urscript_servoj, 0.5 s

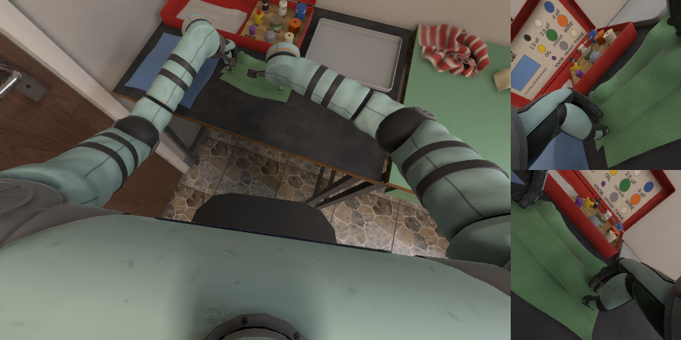R joints 62 15 -60 73 48 -97 109, 572 -6 14, 0 0 -100, 97 -23 0, 15, tips 13 25 105, 18 53 105, 3 53 105. L joints 44 20 -18 73 45 -77 32, 629 173 15, 0 0 -100, -98 22 0, 14, tips 12 -26 104, 18 -52 105, 4 -53 106. Torso joints 252. Base. Head 8 66. Camera 110 9 548, 29 6 -95, 14 -99 -2
servoj([1.0908, 0.2636, -1.0494, 1.2678, 0.8351, -1.6867, 1.8948]) # right
rq_move(207) # right
set_thumb([0.013, 0.025, 0.105]) # right
set_index([0.018, 0.053, 0.105]) # right
set_middle([0.003, 0.053, 0.105]) # right
servoj([0.7693, 0.3537, -0.3060, 1.2660, 0.7897, -1.3399, 0.5653]) # left
rq_move(210) # left
set_thumb([0.012, -0.026, 0.104]) # left
set_index([0.018, -0.052, 0.105]) # left
set_middle([0.004, -0.053, 0.106]) # left
set_torso([0.252])
set_base([0.000, 0.000, 0.0000])
set_head([0.1398, 1.1517])

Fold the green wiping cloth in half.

servoj([1.0873, 0.2623, -1.0534, 1.2606, 0.8278, -1.6752, 1.8913]) # right
rq_move(205) # right
servoj([0.7695, 0.3520, -0.3080, 1.2582, 0.7863, -1.3317, 0.5617]) # left
rq_move(209) # left
set_thumb([0.013, -0.026, 0.104]) # left
set_index([0.018, -0.053, 0.105]) # left
